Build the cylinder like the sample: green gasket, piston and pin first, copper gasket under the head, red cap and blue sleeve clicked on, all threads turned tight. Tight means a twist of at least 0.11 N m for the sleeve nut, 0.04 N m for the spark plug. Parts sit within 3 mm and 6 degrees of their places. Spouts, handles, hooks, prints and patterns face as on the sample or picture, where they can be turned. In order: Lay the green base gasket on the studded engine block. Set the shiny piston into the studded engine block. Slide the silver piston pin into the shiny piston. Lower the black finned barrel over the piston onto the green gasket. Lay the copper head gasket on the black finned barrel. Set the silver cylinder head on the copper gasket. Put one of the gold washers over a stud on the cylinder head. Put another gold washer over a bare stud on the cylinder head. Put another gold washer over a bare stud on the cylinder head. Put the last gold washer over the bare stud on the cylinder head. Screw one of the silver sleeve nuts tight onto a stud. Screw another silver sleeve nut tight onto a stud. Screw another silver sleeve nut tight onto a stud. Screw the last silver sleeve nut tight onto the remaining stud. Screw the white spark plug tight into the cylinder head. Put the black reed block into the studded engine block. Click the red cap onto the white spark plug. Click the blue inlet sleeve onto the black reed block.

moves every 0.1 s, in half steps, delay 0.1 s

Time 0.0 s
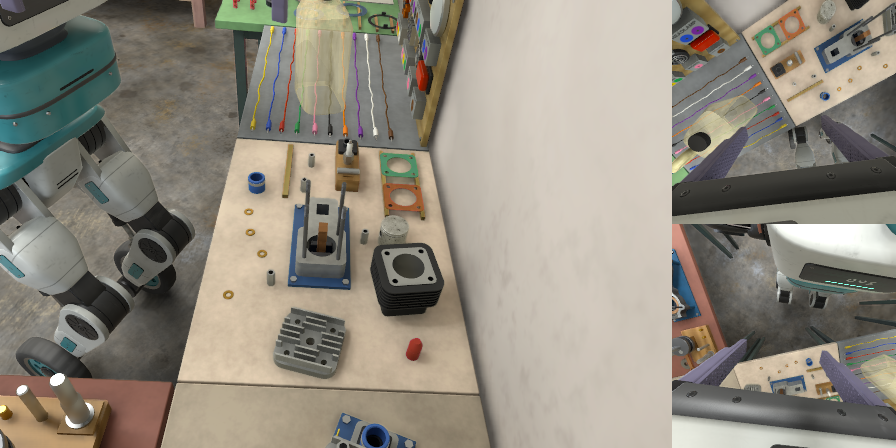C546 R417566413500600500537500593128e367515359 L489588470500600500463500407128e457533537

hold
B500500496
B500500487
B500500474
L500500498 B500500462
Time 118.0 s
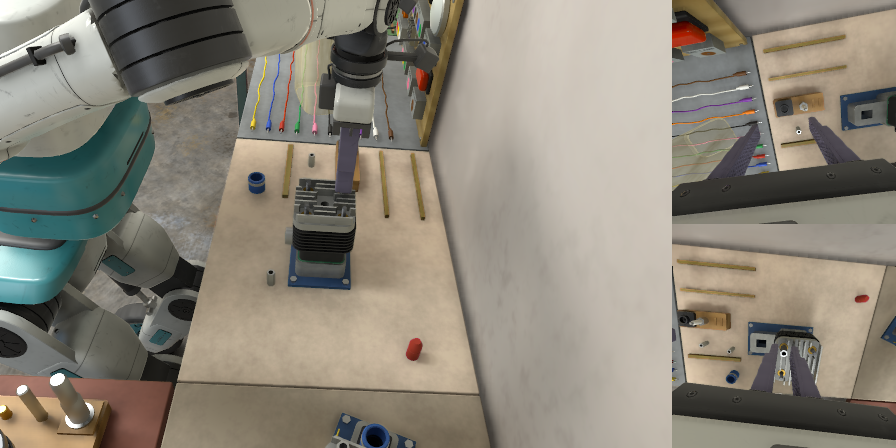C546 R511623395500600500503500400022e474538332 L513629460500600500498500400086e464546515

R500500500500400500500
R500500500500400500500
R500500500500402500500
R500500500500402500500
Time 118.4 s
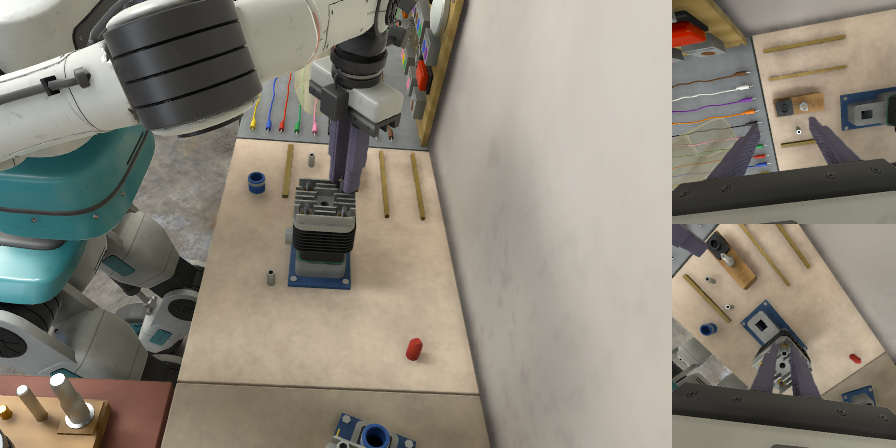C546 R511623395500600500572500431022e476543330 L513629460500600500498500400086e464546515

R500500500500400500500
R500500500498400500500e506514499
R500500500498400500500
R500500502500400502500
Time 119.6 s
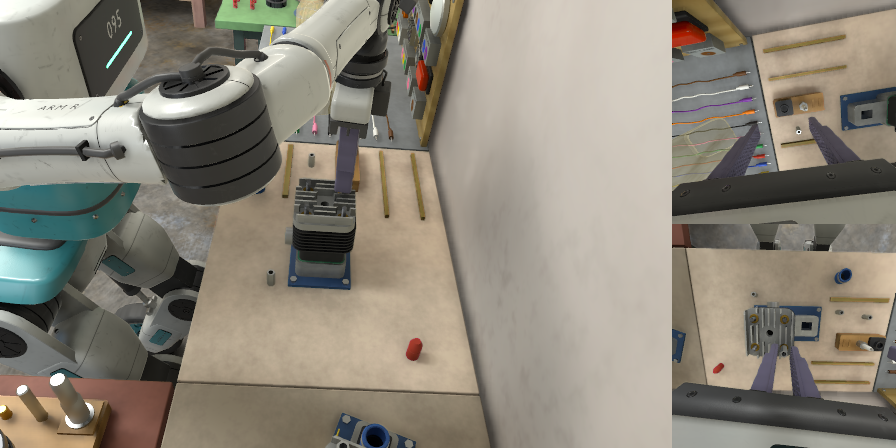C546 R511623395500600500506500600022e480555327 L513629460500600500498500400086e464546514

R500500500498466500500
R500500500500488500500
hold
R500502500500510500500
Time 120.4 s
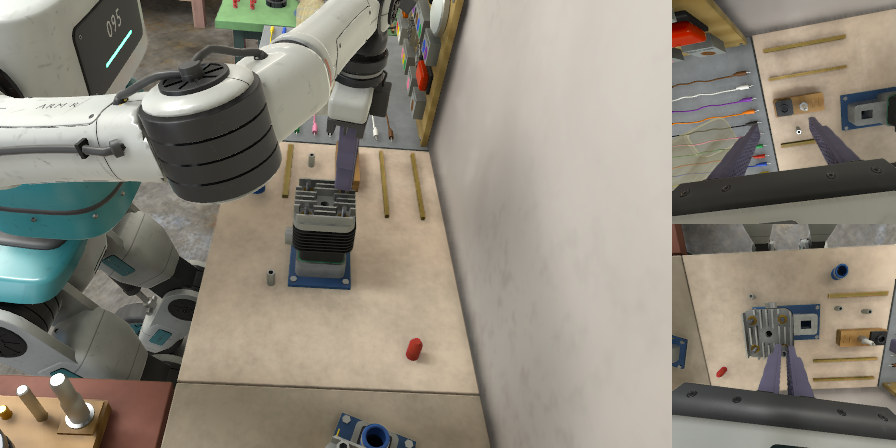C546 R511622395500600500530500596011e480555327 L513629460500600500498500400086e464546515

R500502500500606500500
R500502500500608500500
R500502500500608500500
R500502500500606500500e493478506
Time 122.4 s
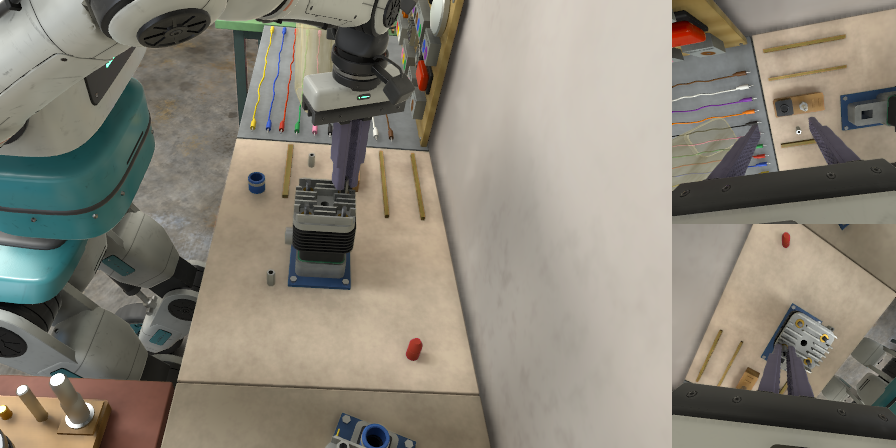C546 R511623395500600500404500472011e470530338 L513629460500600500498500400086e464546514

R500502500498586500500
R500502500500564500512
R500500500500538500500
R500500500500514500500
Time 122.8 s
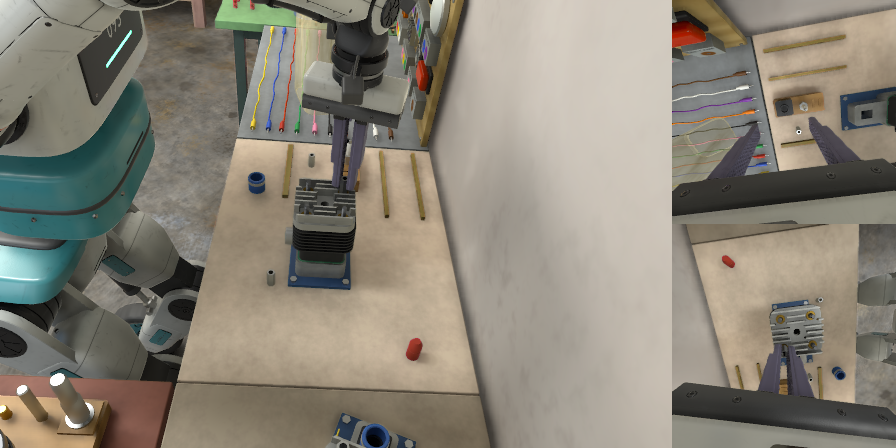C546 R511623395500600500405500531011e467526342 L513629460500600500498500400086e464546514

hold
R500500500498500500500
hold
R500500500500500500500
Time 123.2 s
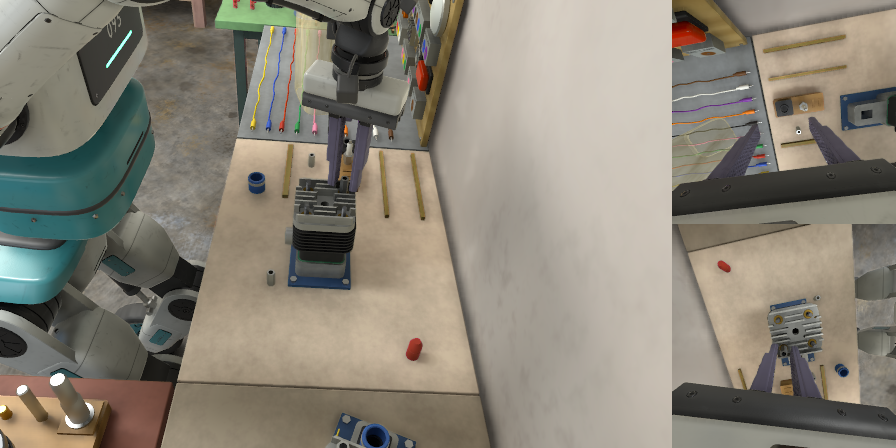C546 R511623395500600500406500534023e467525343 L513629460500600500498500400086e464546514

hold
hold
hold
R500500500500458500500
R500500500500414500500
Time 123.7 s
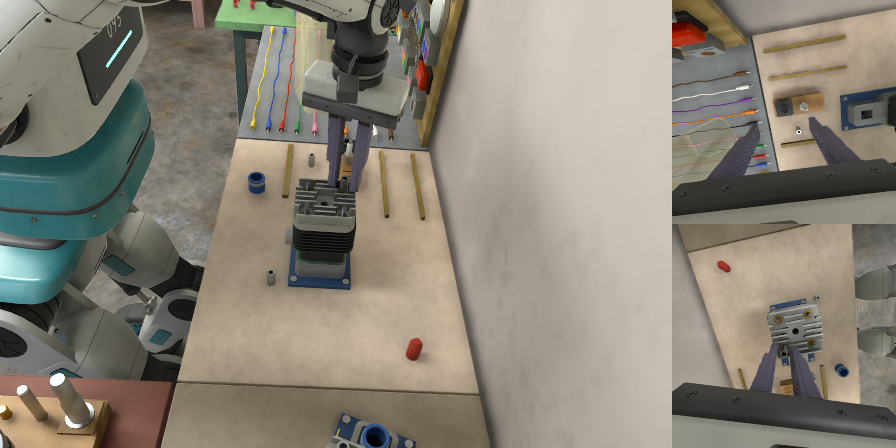C546 R511623395500600500406500534023e467525343 L513629460500600500498500400086e464546514

R500502500500400500500
R500500500500400500500
R500500500500402500500
R500500500500402500500
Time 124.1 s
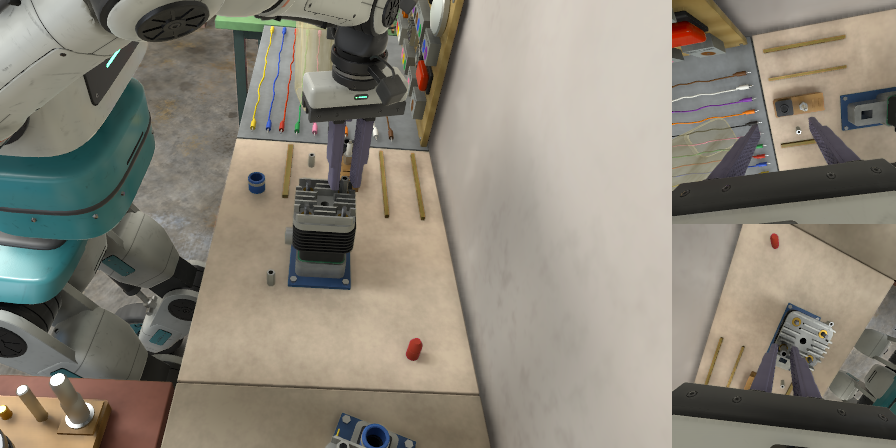C546 R511623395500600500407500464023e470530338 L513629460500600500498500400086e464546515

R500500500500400500500
R500500500500400500500
R500500500500400500500
R500500500500402500500e510520489
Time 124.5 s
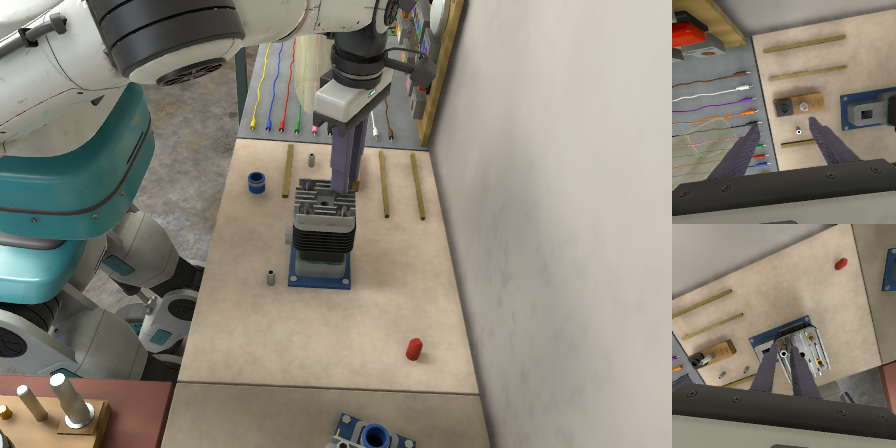C546 R511623395500600500458500409023e473536333 L513629460500600500498500400086e464546515

R500502500500402500500
R500500500500400500500
R500500500500400500500
R500500500500400500500e507516494
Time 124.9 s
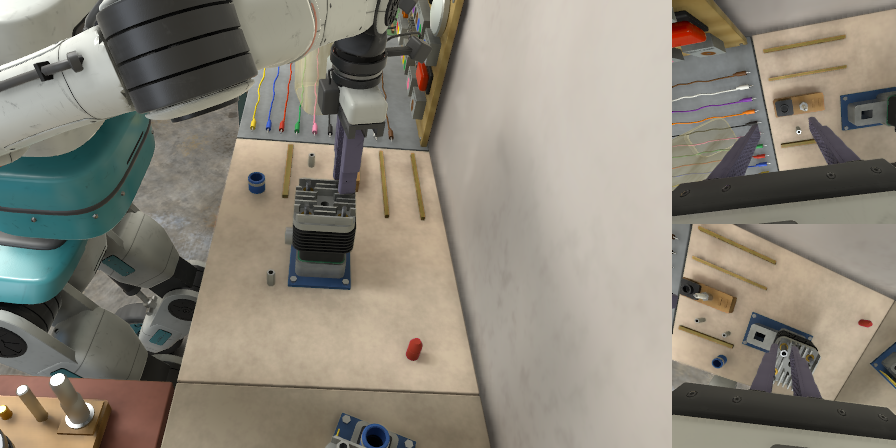C546 R511623395500600500533500405023e476541331 L513629460500600500498500400086e464546515

R500500500500400500500
R500500500498402500500
R500502500498402500500
R500502500500400502500
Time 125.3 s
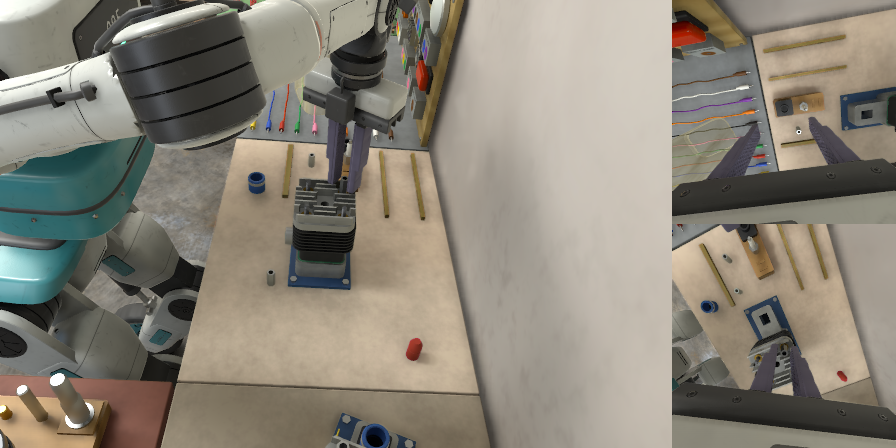C546 R511623395500600500589499455023e477545329 L513629460500600500498500400086e464546515

R500500500500400502500
R500500500500400500500e503512497
R500500502500400500500
R500500500500400500500
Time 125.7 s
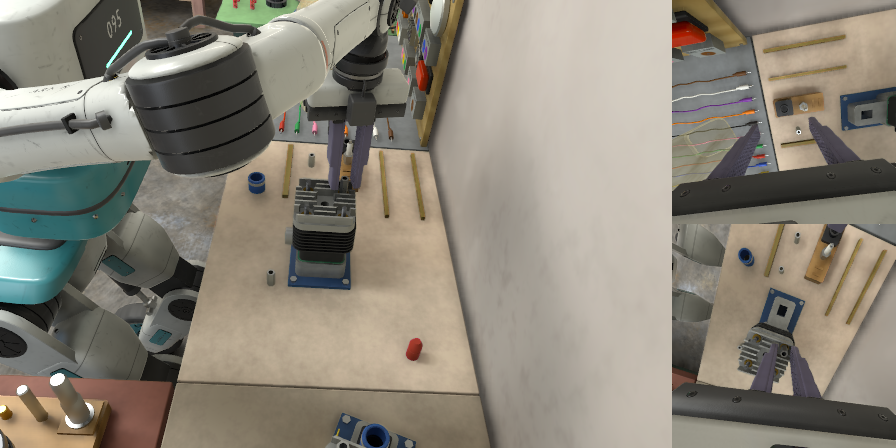C546 R511623395500600500595500530023e479550328 L513629460500600500498500400086e464546514

R500500500500402500500
R500500500500402500500
R500500500500400500500e504510499
R500500500500404500500
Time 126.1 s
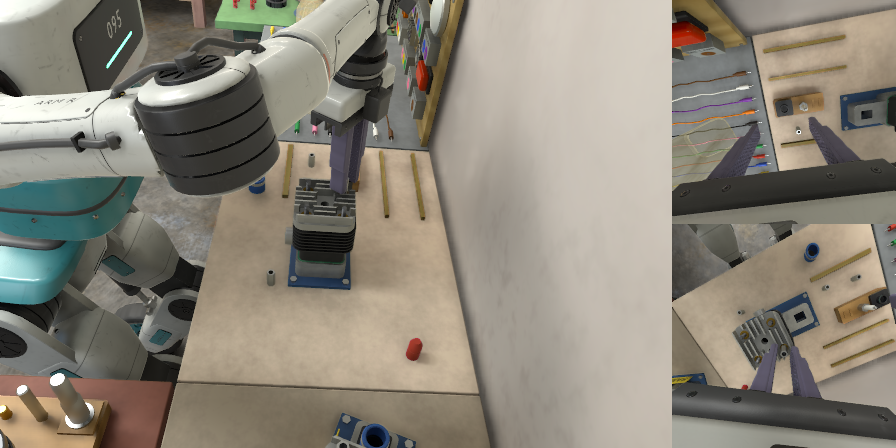C546 R511623395500600500548500588023e480554327 L513629460500600500498500400086e464546514

R500500500498420500500
R500500500498440500478
R500500500500464500500
R500500500500486500500
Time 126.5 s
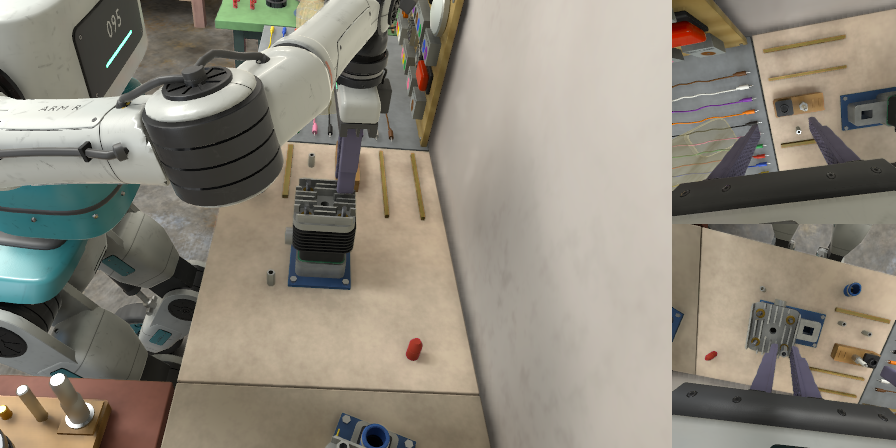C546 R511623396500600500489500599023e481556327 L513629460500600500498500400086e464546514

R500500500500500500500
R500500500500508500500
R500500500500528500500
R500500500500544500500
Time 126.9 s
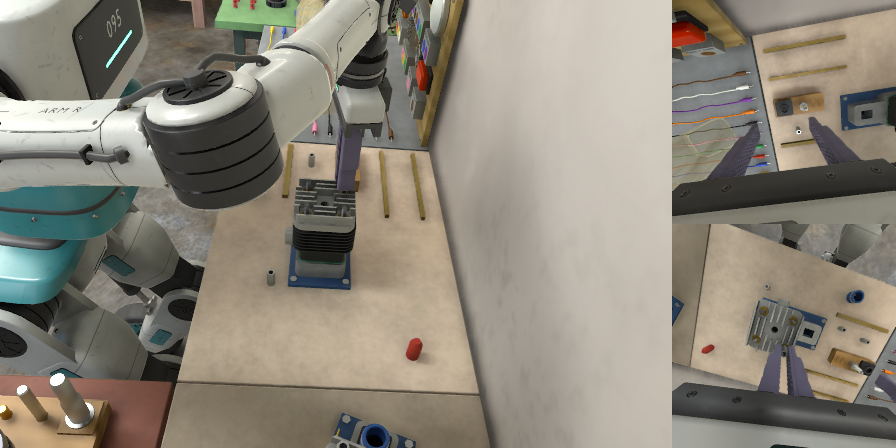C546 R511623395500600500485500599011e481556327 L513629460500600500498500400086e464546514

R500500500500532500500
hold
hold
R500500500500538500500
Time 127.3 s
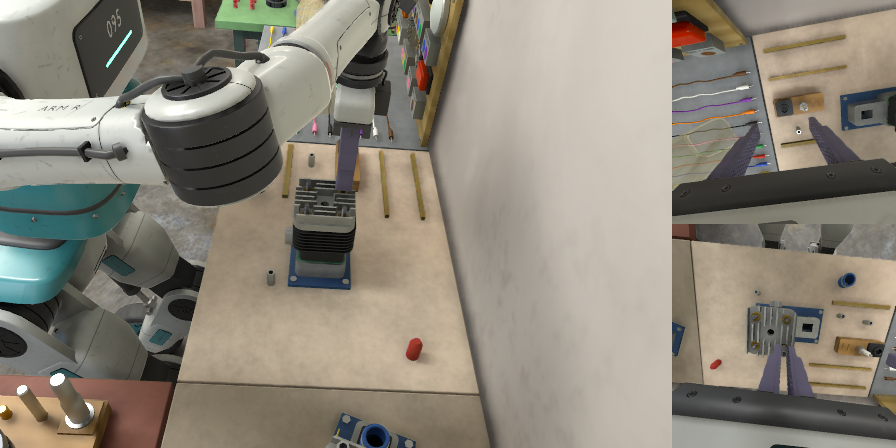C546 R511623395500600500507500600011e481555327 L513629460500600500498500400086e464546515

R500500500500576500500e497486503
R500500500500588500500
R500500500500590500500
R500500500500590500500
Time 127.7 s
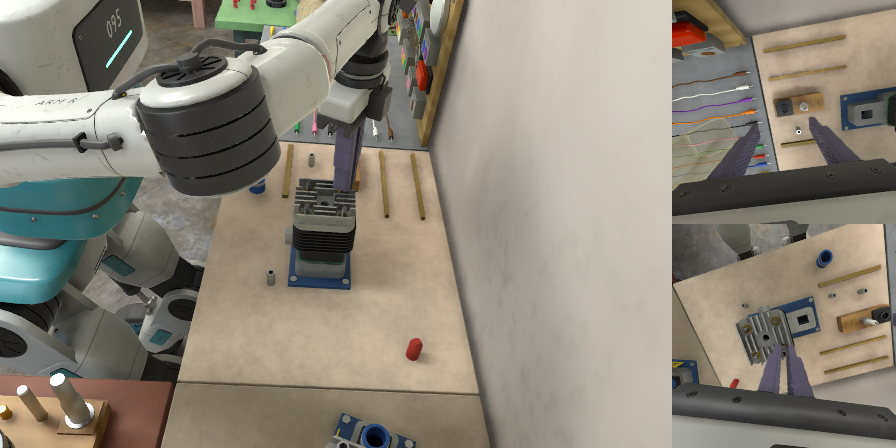C546 R511623395500600500550500587011e480553327 L513629460500600500498500400086e464546514

R500500500500590500500e495482505
R500500500500590498500
R500500500500588498500
R500500500500574500500
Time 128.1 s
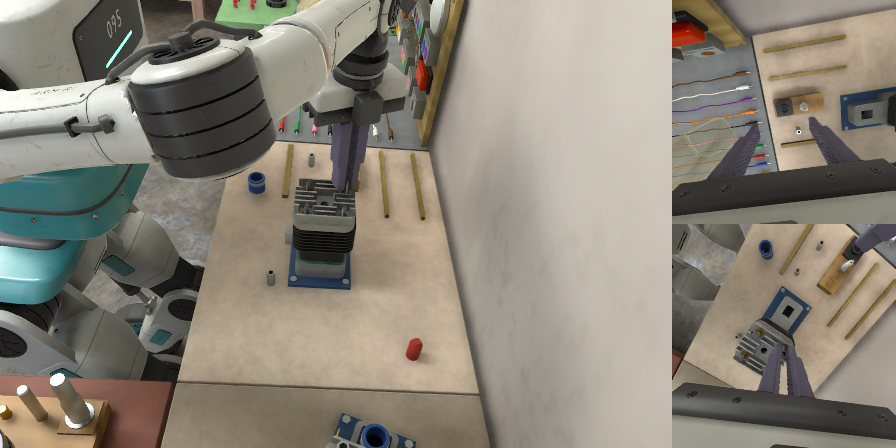C546 R511623396500600500593500536011e479550328 L513629460500600500498500400086e464546514

R500500500500556500500
R500500500500532500500
R500500500500512500500
hold
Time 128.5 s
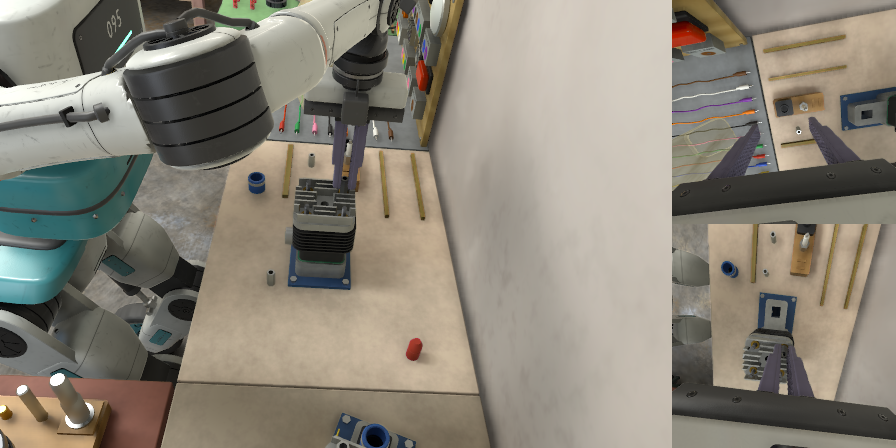C546 R511623396500600500600500495011e479548329 L513629460500600500498500400086e464546514

hold
R500500500500540500500e494486501
R500500500500578500500
R500500500500592500500
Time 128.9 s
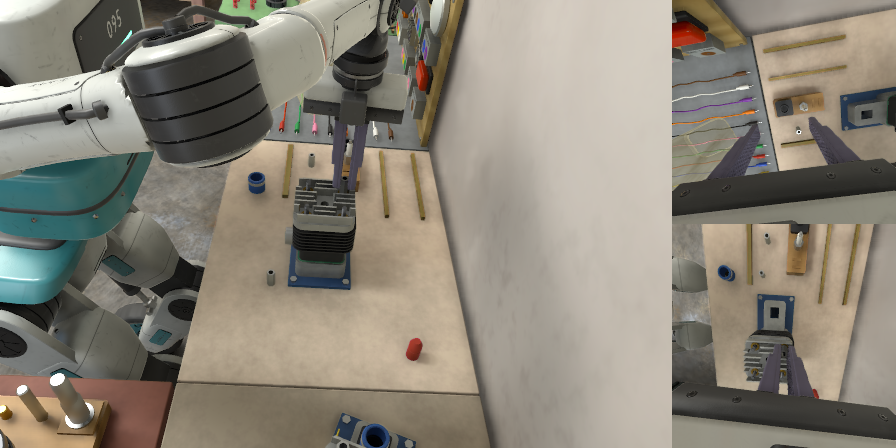C546 R511623396500600500598500483012e478547329 L513629460500600500498500400086e464546514

R500500500500592500500
R500500498500590498500
R498500499500590498500
R500500500500590500500e490476509
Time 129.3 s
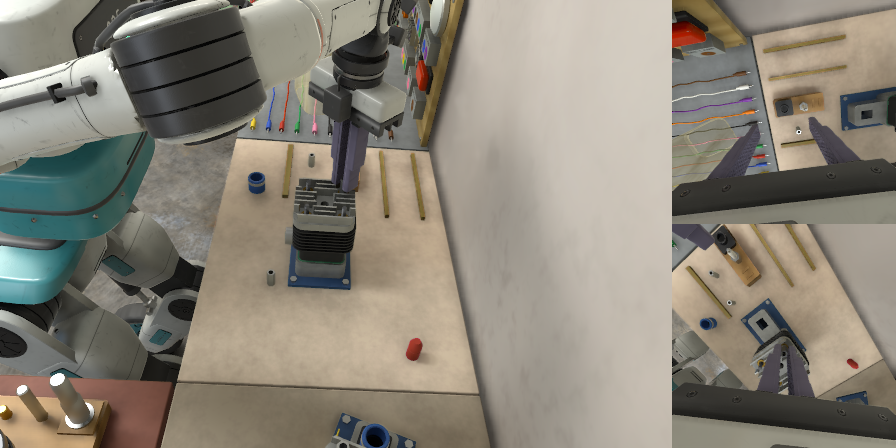C546 R511623395500600500564500424012e477544330 L513629460500600500498500400086e464546514

R500500500500588500500
R502500500500574500500
R500500500500556500500
R500500500500532498500
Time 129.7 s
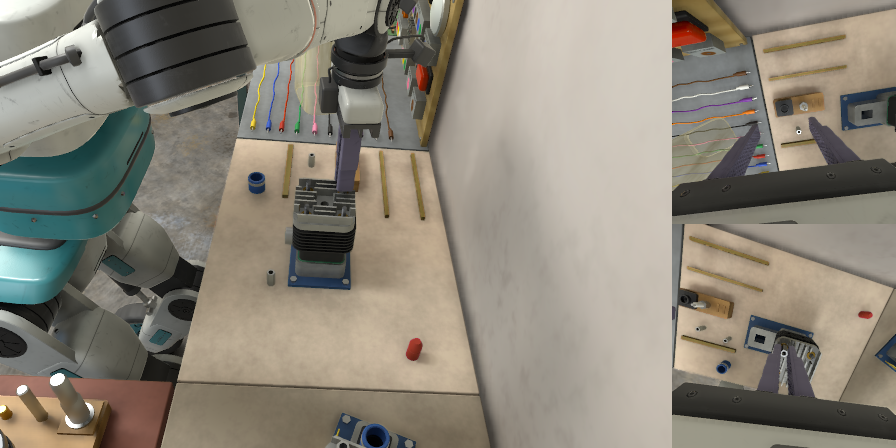C546 R511623395500600500508500400012e475539332 L513629460500600500498500400086e464546515

hold
R500500500500502500500
hold
R500500500500500502510
hold
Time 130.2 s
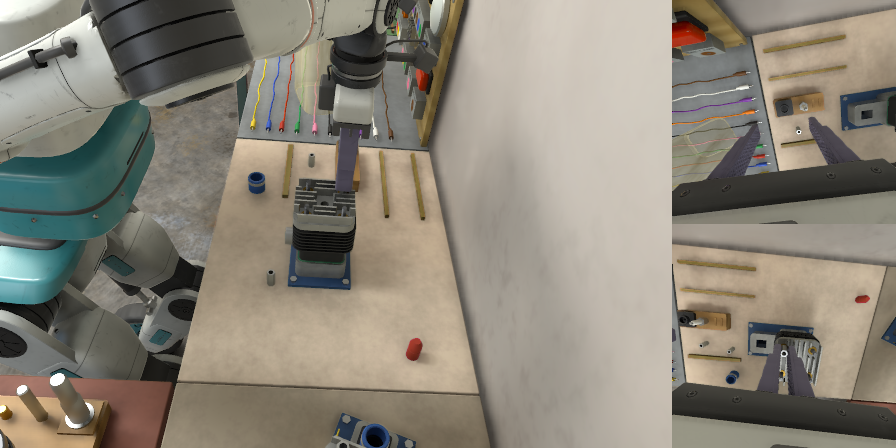C546 R511623395501600500494500400012e475538332 L513629460500600500498500400086e464546514

hold
hold
R500498500
R498482499500492500500
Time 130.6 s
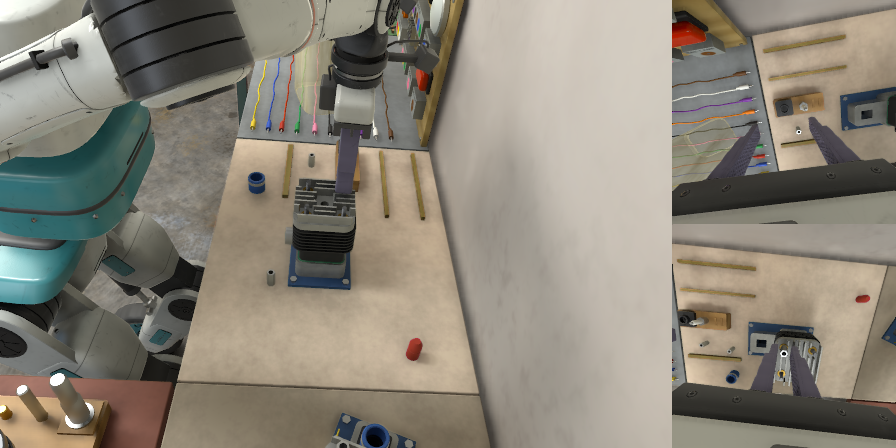C546 R511623395500600500494500400022e475539332 L513629460500600500498500400086e464546514

R495464495500480500500
R487458491500458500500
R483462488500440500500
R482470486500432500500
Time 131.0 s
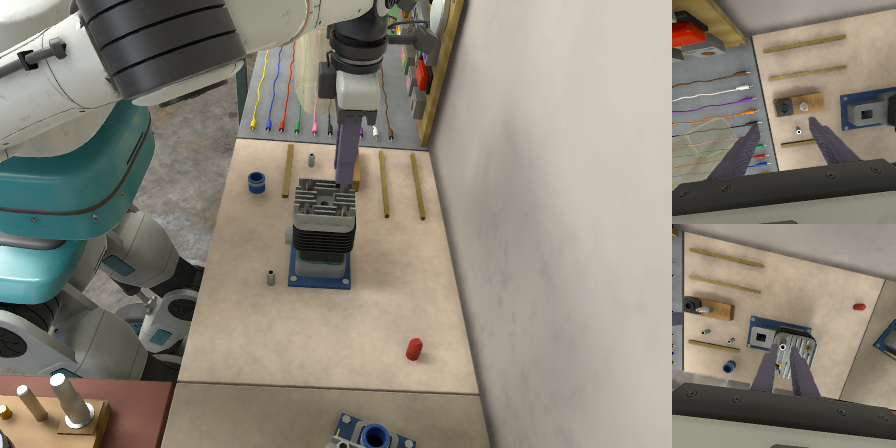C546 R510616394500600500511500401022e473537330 L513629460500600500498500400086e464546515

R482476486500432500500
R480482486498432500500
R480486486498432500508e493500481
R482488486500432500500
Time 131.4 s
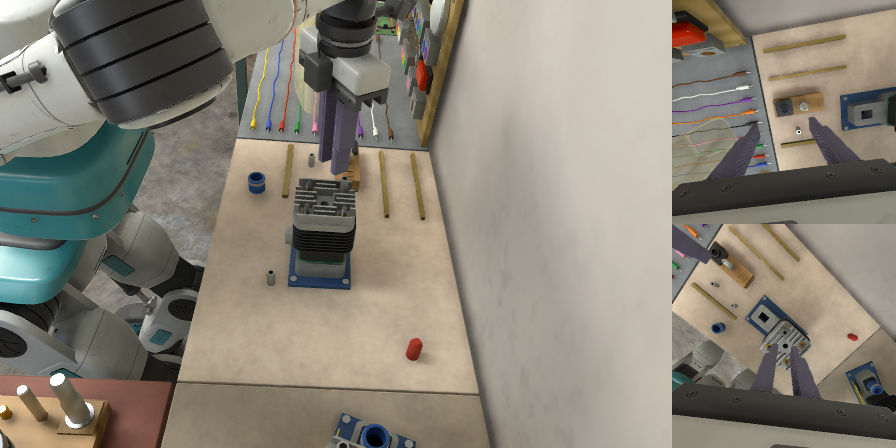C546 R506611391500600500560500420022e472538324 L513629460500600500498500400086e464546515

R480488486500432502500
R482492486500432502500
R482494486500432500500
R480498486500432500500
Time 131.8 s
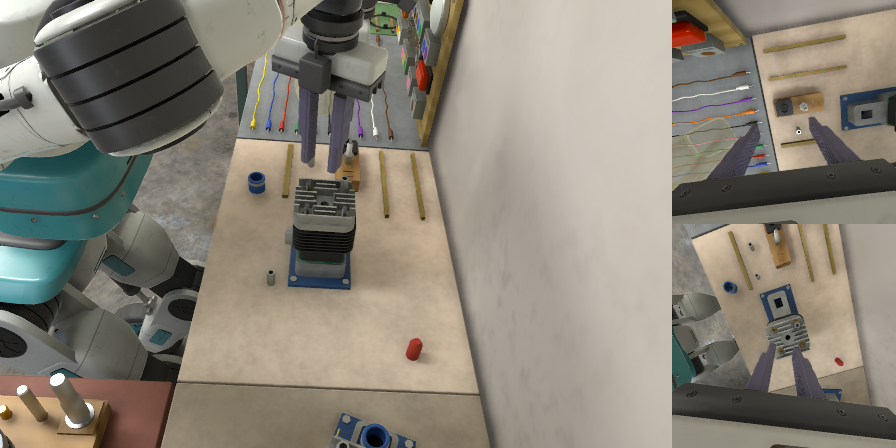C546 R502608388500600500592500461030e471540319 L513629460500600500498500400086e464546515

R480500484498432500500e498510482
R482502486498430500500e496508483
R482506486500430500500
R480510486500432502500
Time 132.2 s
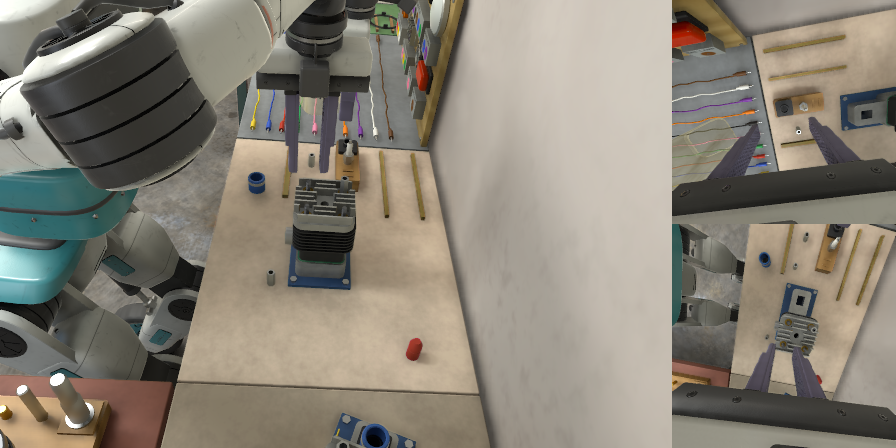C546 R497608385501600500599499514030e470542315 L513629460500600500498500400086e464546515

R480512486499432502500
R482516486500432500500
R482520486500432500500
R480526486500432500500e498518484
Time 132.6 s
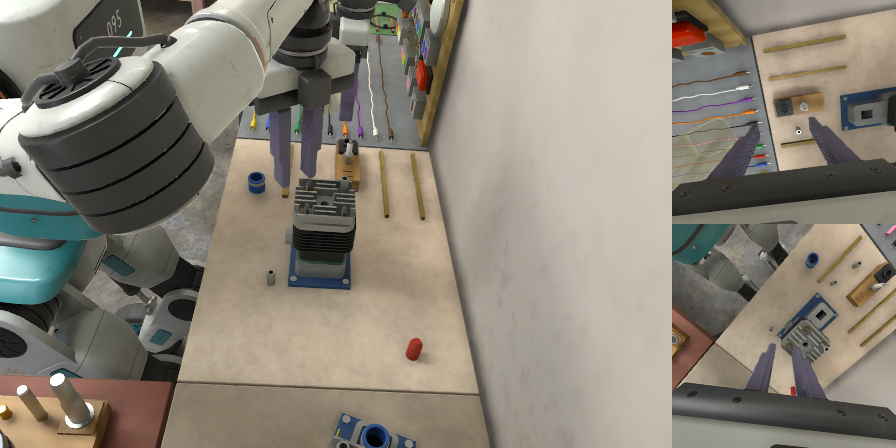C546 R493611382500600500578500562030e470547310 L513629460500600500498500400086e464546515

R482534486498432500500
R482544486498432500500
R482556486500434502500
R483574488500440502500
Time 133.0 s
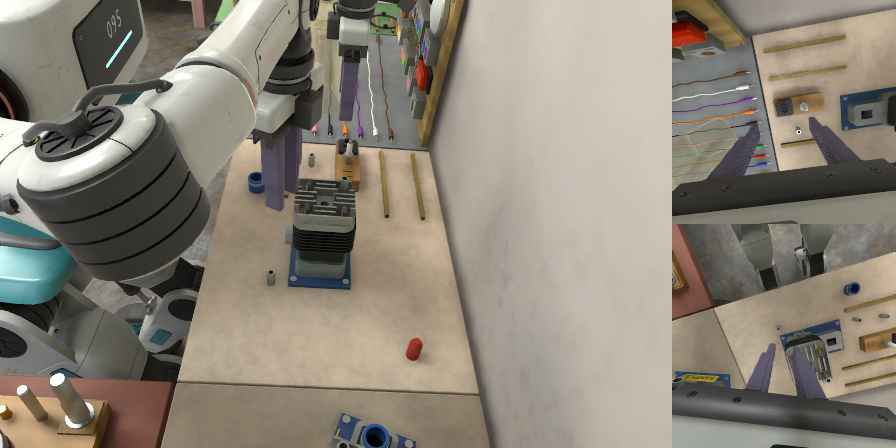C546 R489618379500600500536500593030e470553306 L513629460500600500498500400086e464546515

R485588489500448500500e502542485
R490592492500462500500
R495588495500478500500
R497572497500490500500
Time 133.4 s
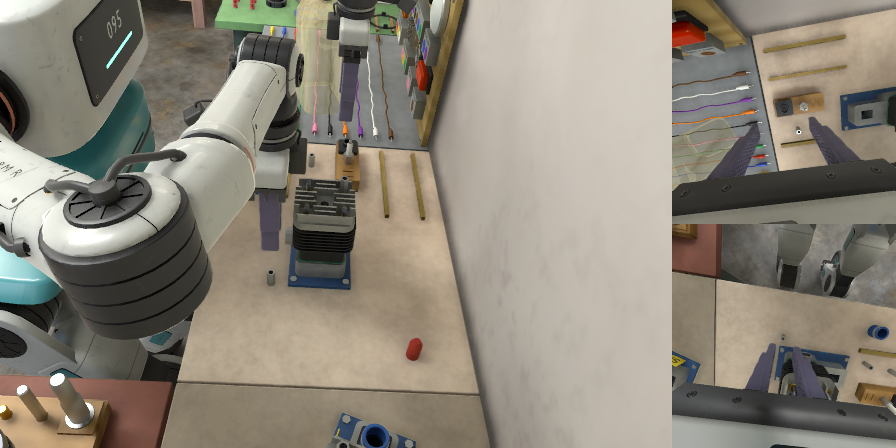C546 R486637376500600500497500600030e471563303 L513629460500600500498500400086e464546515

R500552498
R500526500
hold
R500500500
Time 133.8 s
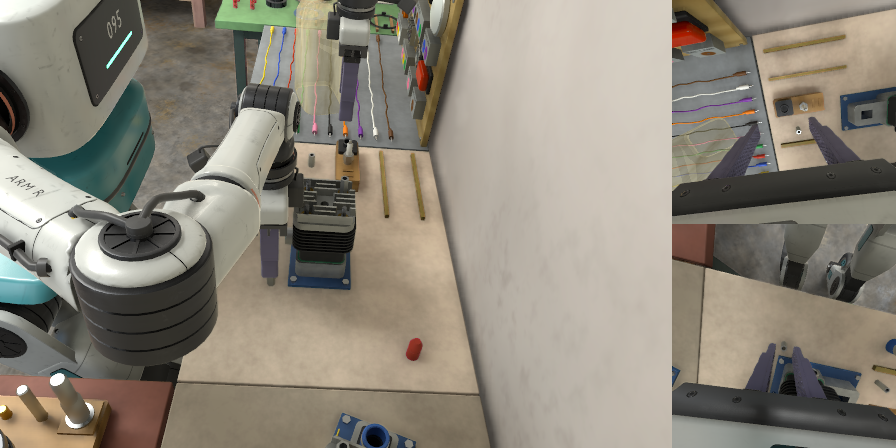C546 R485649376500600500493500600030e472569303 L513629460500600500498500400086e464546515

hold
R500502500
R500516500500504500500
R502530500500510500500
R502532500
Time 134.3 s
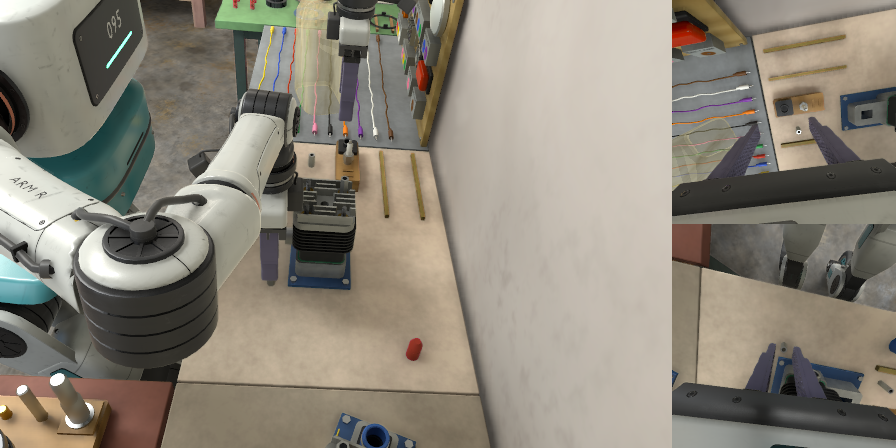C546 R485652376500600500495500600030e472570303 L513629460500600500498500400086e464546514

R500528500500502500470
R500518500
hold
hold
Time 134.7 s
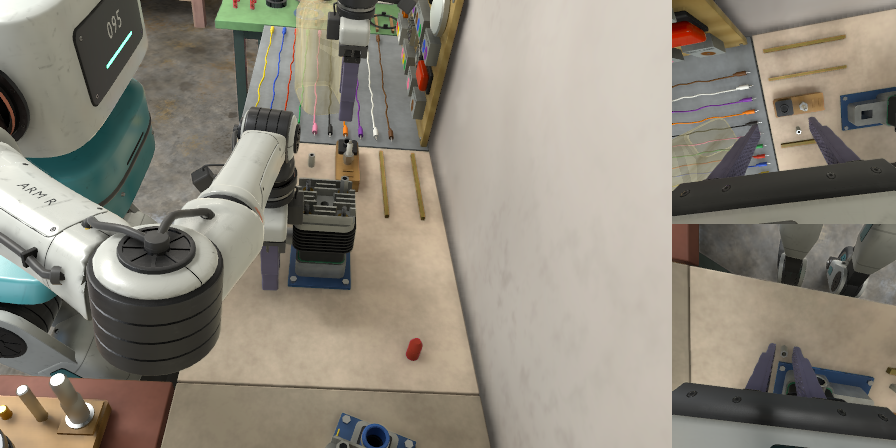C546 R485657376500600500497500600030e473573304 L513629460500600500498500400086e464546514

hold
R500500500
hold
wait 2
R500478500
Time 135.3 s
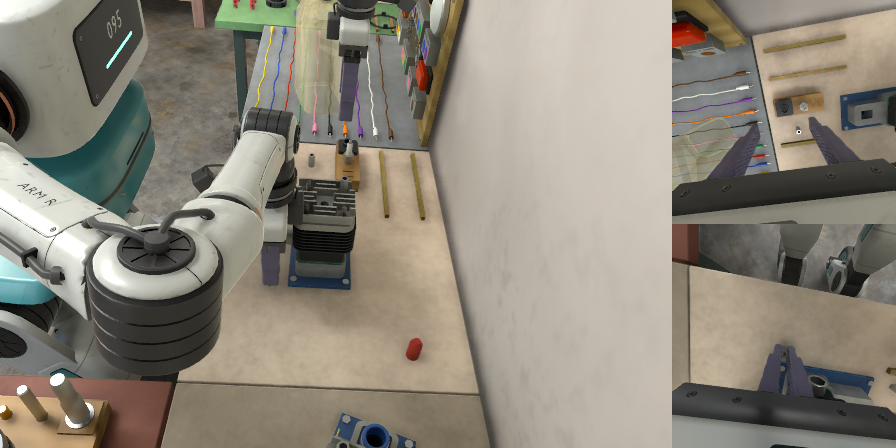C546 R485657376500600500497500600011e473573304 L513629460500600500498500400086e464546514

R500450500
R502424500500496500500e493456496
R504408501500492500500e491446498
R505398505500486500500
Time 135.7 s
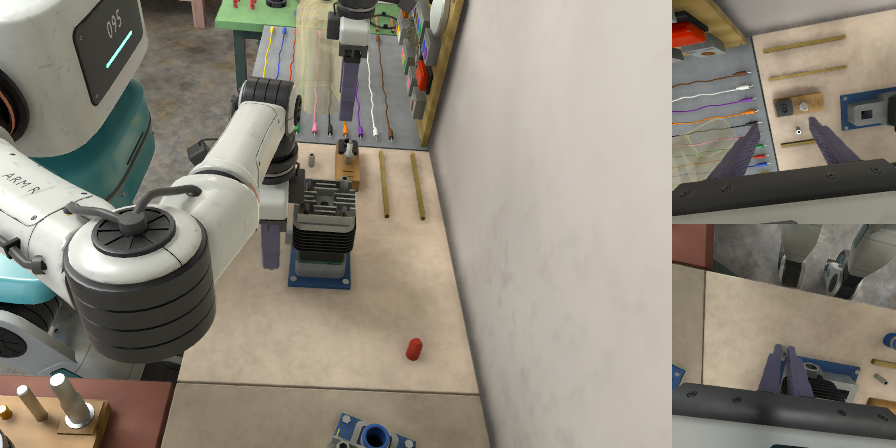C546 R486644376500600500495500600011e472568303 L513629460500600500498500400086e464546514

R510396506500480500500
R516398506498468500500
R521402509498456500500
R526422514500446500500
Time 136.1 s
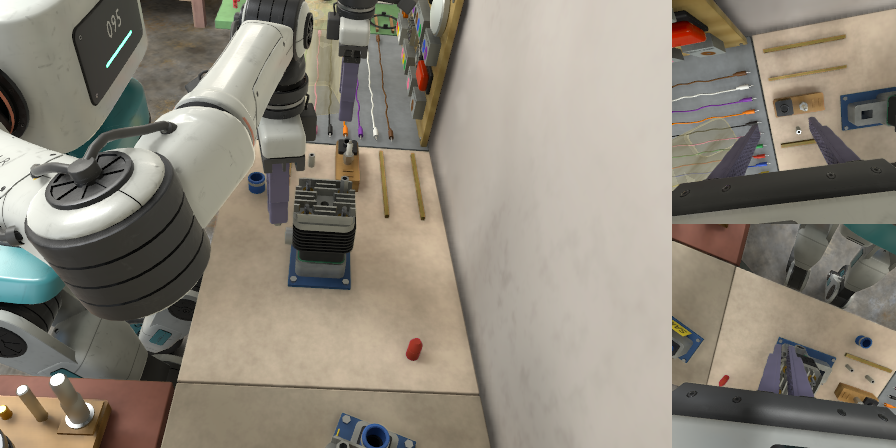C546 R489618378500600500470500595011e471556305 L513629460500600500498500400086e464546514

R531448517500436500500
R533478517500430500500e515496527
R533506517500434500500
R523528511500450498500
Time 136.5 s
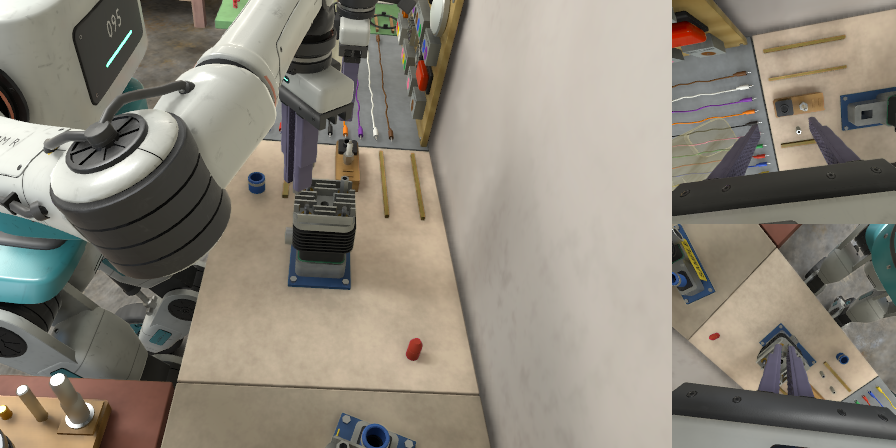C546 R495611381500600500432500573011e473554309 L513629460500600500498500400086e464546514

R514536507500468498500
R507524502500486500500
hold
hold
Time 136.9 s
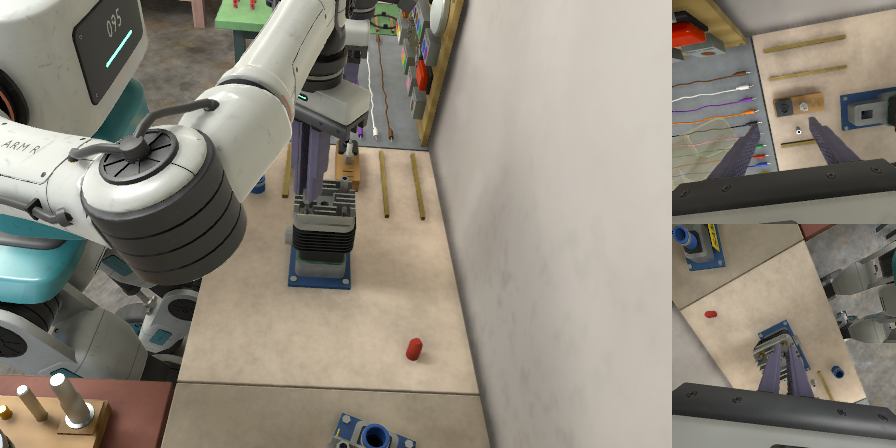C546 R498617382500600500418500558011e475558311 L513629460500600500498500400086e464546514

R500500500
hold
R500504500
R500508502
R500510502500498500500
R500508500
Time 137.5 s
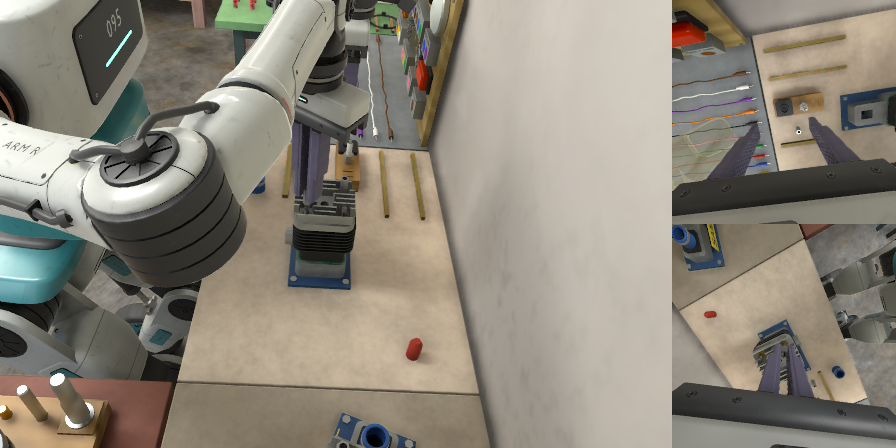C546 R498618382500600500419500558011e475559311 L513629460500600500498500400086e464546515

R500508500
R500508500
hold
R500502500
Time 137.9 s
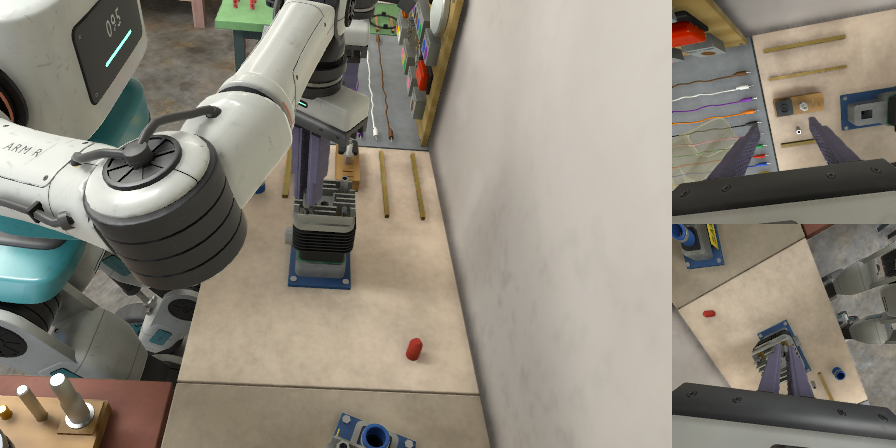C546 R498619382500600500418500557011e476560311 L513629460500600500498500400086e464546514

hold
hold
R500506500
R500510500
R500512500
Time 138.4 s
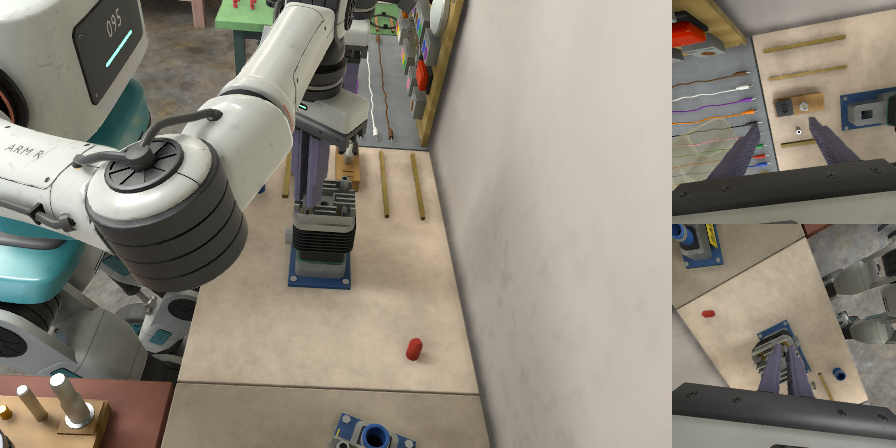C546 R498620382500600500418500557011e476560311 L513629460500600500498500400086e464546515

R500512500500508500500
R500508500500546500500
R500502500500586500500e496486499
R500502502500604500500
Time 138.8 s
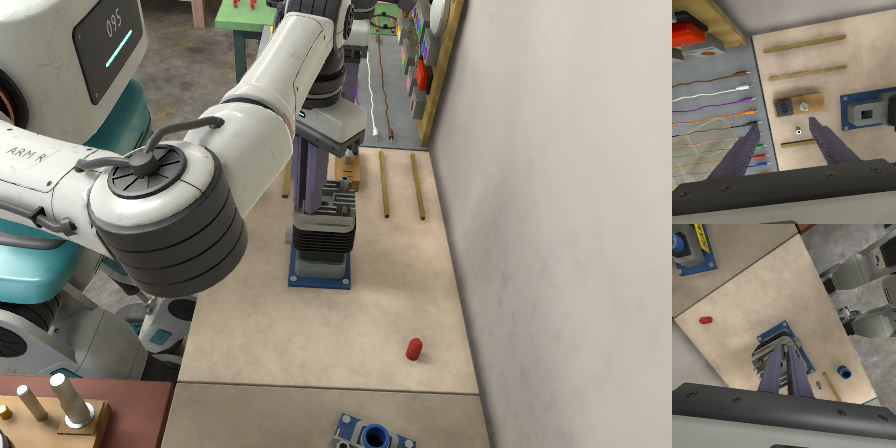C546 R498622382500600500428500569011e476561311 L513629460500600500498500400086e464546514

R500502502500606498500
R500502502500606500500
R500502502500606500500e496484499
R500502502500606498500
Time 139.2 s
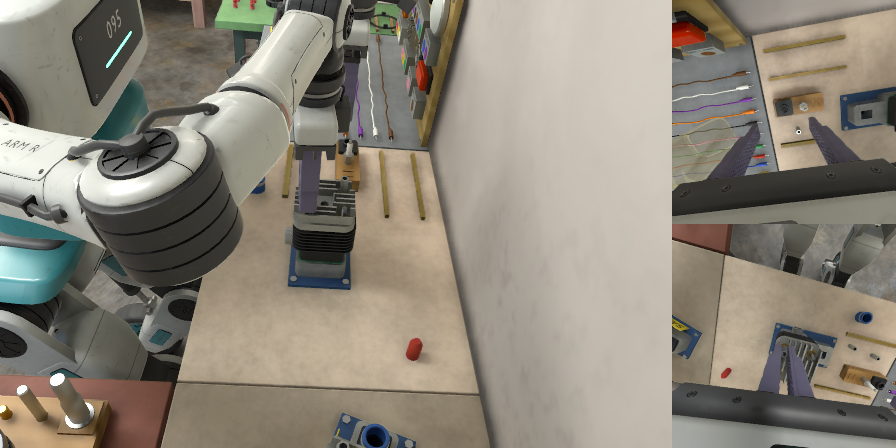C546 R498622382500600500501500600011e475558311 L513629460500600500498500400086e464546514

R500502502500606500500
R500502502500606500500e494480501
R500502502500606498500
R500502502500606498500
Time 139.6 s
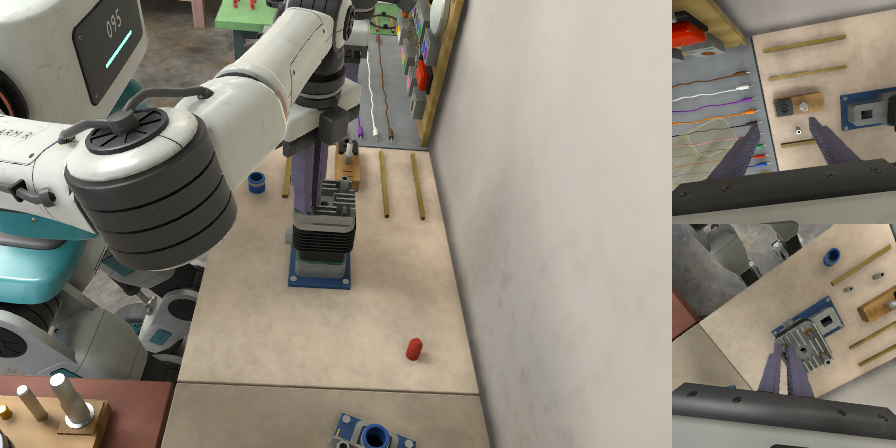C546 R498622382500600500573500568011e474554311 L513629460500600500498500400086e464546514

R500502502500608500500
R500502502500608500500
R500502502500606498500e495482503
R500502502500606498500
